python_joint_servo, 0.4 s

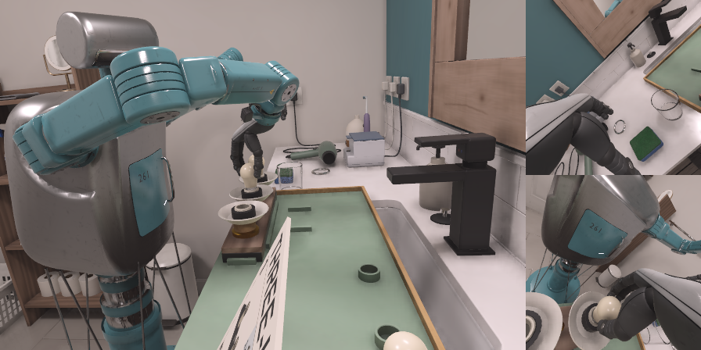R joints 119 27 -104 90 144 -78 -81, 425 -62 153, 0 -1 -100, -72 69 -1, 37, tips 15 21 124, 24 73 125, 7 73 125. L joints 125 82 -84 129 -95 86 -132, 428 333 226, 0 0 -100, -100 0 0, 96, tips 15 12 123, 21 -106 124, 4 -106 125. Torso joints 255. Base. Camera 567 -836 368, -14 95 -28, 99 11 -9
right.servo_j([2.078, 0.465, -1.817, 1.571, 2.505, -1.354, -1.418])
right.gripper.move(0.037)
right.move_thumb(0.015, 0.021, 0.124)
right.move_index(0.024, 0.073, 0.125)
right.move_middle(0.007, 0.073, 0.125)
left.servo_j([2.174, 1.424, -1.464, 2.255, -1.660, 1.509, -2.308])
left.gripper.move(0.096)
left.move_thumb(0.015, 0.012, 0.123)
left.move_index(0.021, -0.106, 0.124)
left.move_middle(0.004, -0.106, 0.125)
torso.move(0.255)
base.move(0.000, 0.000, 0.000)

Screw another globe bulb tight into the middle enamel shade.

right.servo_j([2.345, 0.648, -2.078, 1.976, 2.299, -0.711, -0.541])
right.gripper.move(0.022)
right.move_thumb(0.017, 0.037, 0.121)
right.move_index(0.023, 0.064, 0.123)
right.move_middle(0.006, 0.064, 0.122)
left.servo_j([2.171, 1.424, -1.466, 2.254, -1.663, 1.507, -2.309])
